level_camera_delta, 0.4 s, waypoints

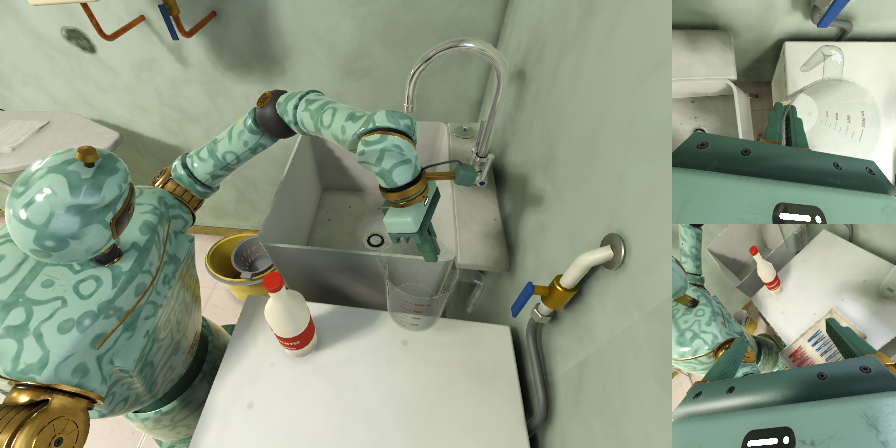R -288 277 -94, 37 69 63, 77 15 -62, 110. L 116 459 324, 35 91 -23, -44 -6 -90, 6. Camera 1447, -7 75 65, 100 10 0

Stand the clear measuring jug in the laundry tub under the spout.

R500500500 L491499522500500500499
